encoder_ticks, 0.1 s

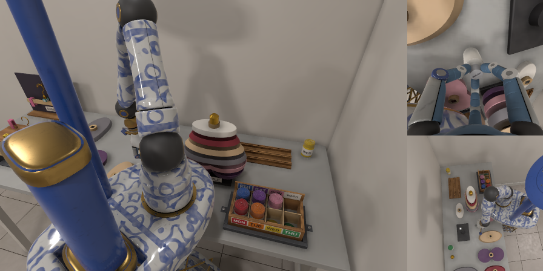R joints -51 30 22 138 -59 26 147, 205 270 87, 18 -7 -98, 92 -34 20, 22, tips 0 -17 146, 17 10 147, -17 10 146. Torso joints 578. Base. Camera -227 -375 740, 62 51 -60, 63 -78 -2
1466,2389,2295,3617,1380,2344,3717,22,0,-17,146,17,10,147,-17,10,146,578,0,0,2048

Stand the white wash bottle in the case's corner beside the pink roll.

1466,2389,2294,3617,1380,2344,3717,6,0,-8,142,3,2,139,-4,3,140,578,0,0,2048
